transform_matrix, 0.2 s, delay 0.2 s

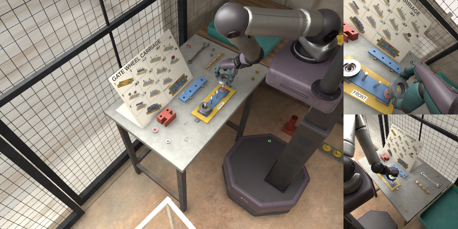R 359 73 914, 0 0 -100, 100 0 0, 46, tips 15 17 124, 24 77 125, 7 78 126, -10 42 56, -22 42 51. Base. Camera -75 898 1883, 42 -42 -81, -76 -65 -6
matrix: -0.002 1.000 -0.001 0.359 1.000 0.002 -0.002 0.073 -0.002 -0.001 -1.000 0.914; gripper: 0.046; thumb: 0.015 0.017 0.124; index: 0.024 0.077 0.125; middle: 0.007 0.078 0.126; ring: -0.010 0.042 0.056; little: -0.022 0.042 0.051
base: 0.000 0.000 0.000

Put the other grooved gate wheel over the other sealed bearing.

matrix: -0.003 1.000 -0.001 0.359 1.000 0.003 -0.001 0.074 -0.001 -0.001 -1.000 0.890; gripper: 0.032; thumb: 0.017 0.044 0.118; index: 0.023 0.062 0.122; middle: 0.005 0.062 0.121; little: -0.021 0.041 0.052
